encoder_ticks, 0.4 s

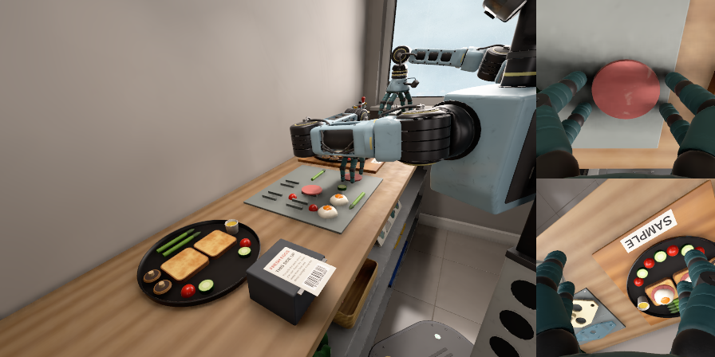R joints 117 31 -105 65 -69 99 123, 564 -217 218, 0 0 -100, 0 100 0, 112, tips 19 -66 131, 19 66 131, -19 66 131, -19 -66 131. L joints 82 29 -86 97 -98 91 9, 465 73 23, 0 0 -100, 52 -85 0, 76, tips 19 46 131, 19 -46 131, -19 -46 131, -19 46 131. Torso joints 649. Base. Camera -271 673 418, 87 -30 -39, -35 -93 -8
3379,2404,852,2792,1262,3174,3444,112,19,-66,131,19,66,131,-19,66,131,-19,-66,131,2976,2380,1073,3157,938,3082,2152,76,19,46,131,19,-46,131,-19,-46,131,-19,46,131,649,0,0,2048

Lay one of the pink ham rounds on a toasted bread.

3379,2404,852,2792,1262,3174,3444,112,19,-66,131,19,66,131,-19,66,131,-19,-66,131,2976,2380,1073,3157,938,3082,2152,59,19,37,131,19,-37,131,-19,-37,131,-19,37,131,649,0,0,2048
